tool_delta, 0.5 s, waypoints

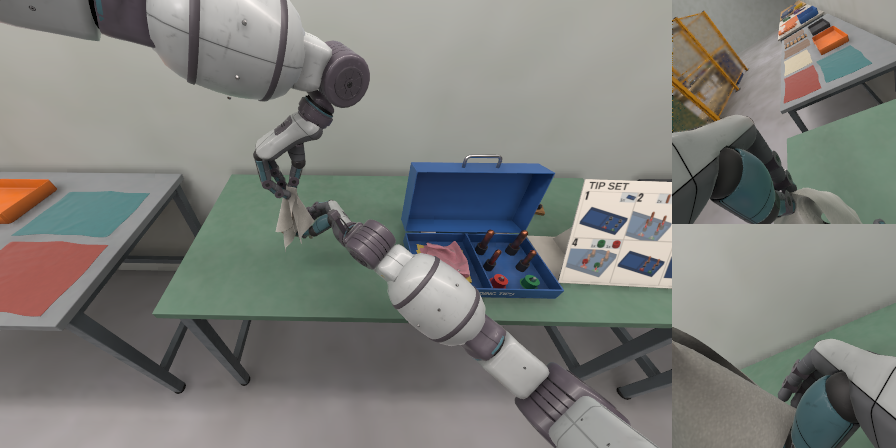R -93 506 526, -84 50 21, 25 0 97, 46, tips 22 25 153, 30 91 154, 6 92 154. L -112 336 468, 0 100 1, 96 0 28, 0, tips 21 -47 154, 30 -62 155, 6 -60 154. Base. Head 0 44. Camera 647, 0 69 72, 100 0 0

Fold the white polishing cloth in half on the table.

R499498496500500500490t500506500i500495500m500495500 L500500500500500500500t504473489i499518493m501507496 B500500500 E497500
